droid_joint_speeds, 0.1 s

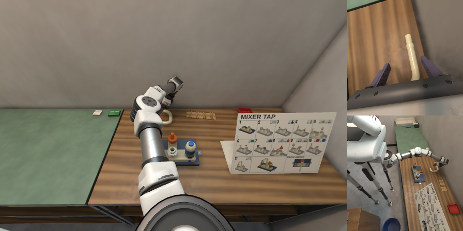R joints -34 94 115 51 98 87 61, 882 241 856, -9 50 -86, 98 20 1, 82. Torso joints 652. Base. Head 11 45. Camera 250 16 1446, 70 14 -70, 20 -98 0

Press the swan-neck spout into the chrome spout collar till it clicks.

[0.02, -0.04, 0.02, -0.03, 0.02, -0.03, -0.01, 0.26, -0.001, 0.000, 0.000, 0.00, 0.00, 0.00]
